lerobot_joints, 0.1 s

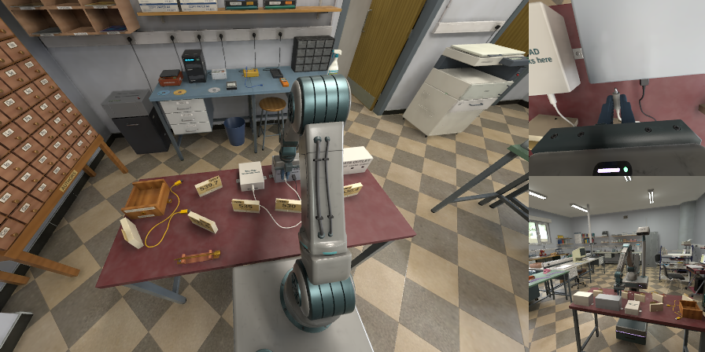R joints 0 33 -6 109 5 39 -9, 537 -39 96, -2 0 -100, 0 -100 0, 11. Torso joints 522. Base. Head -9 49. Camera 1 139 731, 65 -10 -75, -15 -99 0
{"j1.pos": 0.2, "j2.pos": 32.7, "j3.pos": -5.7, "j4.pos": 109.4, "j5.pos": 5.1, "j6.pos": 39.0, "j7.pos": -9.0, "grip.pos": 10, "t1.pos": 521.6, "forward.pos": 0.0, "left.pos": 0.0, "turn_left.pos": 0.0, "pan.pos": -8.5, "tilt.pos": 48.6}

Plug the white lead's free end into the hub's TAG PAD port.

{"j1.pos": 0.3, "j2.pos": 33.3, "j3.pos": -5.6, "j4.pos": 109.2, "j5.pos": 5.1, "j6.pos": 38.6, "j7.pos": -9.0, "grip.pos": 0, "t1.pos": 521.6, "forward.pos": 0.1, "left.pos": 0.0, "turn_left.pos": 0.0, "pan.pos": -8.5, "tilt.pos": 48.6}
